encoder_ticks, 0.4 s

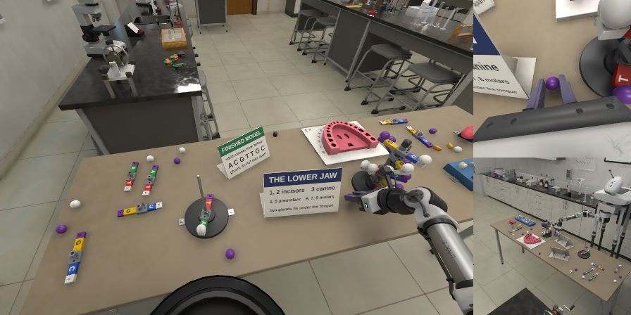R joints 115 80 -99 86 -68 51 -51, 560 -502 39, 64 12 -76, 16 -99 -2, 27. Torso joints 683. Base. Head -13 46. Camera 249 -18 655, 68 -15 -72, -22 -98 0
3361,2960,917,3029,1278,2625,1473,27,683,0,0,2048,1905,2570

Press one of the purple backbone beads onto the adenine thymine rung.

3374,3022,996,3030,1355,2751,1417,25,683,0,0,2048,1906,2570
